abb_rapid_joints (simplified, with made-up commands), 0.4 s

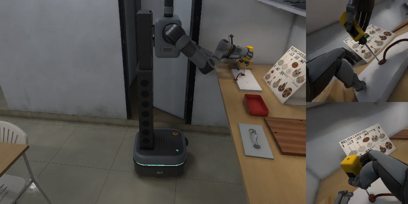R joints 46 5 -58 78 -24 -75 147, 672 116 187, 70 50 -51, 60 -80 5, 36, tips 22 18 124, 26 71 125, 6 70 124, -15 68 121. L joints 23 49 -44 76 -6 16 58, 679 205 59, 51 -39 -77, -61 46 -64, 68, tips 16 -5 124, 27 -89 125, 6 -89 125, -13 -40 66. Torso joints 679. Base. Camera -14 -1586 702, -2 88 -48, 100 2 -1
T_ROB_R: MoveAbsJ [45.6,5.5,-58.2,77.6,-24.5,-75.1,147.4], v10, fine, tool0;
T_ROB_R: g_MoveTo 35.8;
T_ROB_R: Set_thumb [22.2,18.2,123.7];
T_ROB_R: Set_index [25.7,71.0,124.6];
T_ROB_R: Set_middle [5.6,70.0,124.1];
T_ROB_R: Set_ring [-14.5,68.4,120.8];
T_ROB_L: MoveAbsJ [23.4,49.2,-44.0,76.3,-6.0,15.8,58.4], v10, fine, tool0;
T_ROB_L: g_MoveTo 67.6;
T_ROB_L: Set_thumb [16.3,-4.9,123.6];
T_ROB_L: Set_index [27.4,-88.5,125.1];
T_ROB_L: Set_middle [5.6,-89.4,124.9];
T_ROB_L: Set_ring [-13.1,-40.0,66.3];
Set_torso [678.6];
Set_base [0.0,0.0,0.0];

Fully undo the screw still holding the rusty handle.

T_ROB_R: MoveAbsJ [45.7,5.7,-59.8,75.6,-24.6,-73.7,149.7], v30, fine, tool0;
T_ROB_R: g_MoveTo 21.2;
T_ROB_R: Set_thumb [22.7,49.2,114.7];
T_ROB_R: Set_index [24.7,53.9,120.3];
T_ROB_R: Set_middle [5.6,61.7,121.4];
T_ROB_R: Set_ring [-14.5,63.6,119.1];
T_ROB_L: MoveAbsJ [23.1,48.2,-43.9,74.9,-5.8,16.4,57.7], v20, fine, tool0;
T_ROB_L: g_MoveTo 83.3;
T_ROB_L: Set_thumb [17.6,10.3,120.5];
T_ROB_L: Set_index [27.2,-88.8,125.1];
T_ROB_L: Set_ring [-13.3,-40.1,65.9];
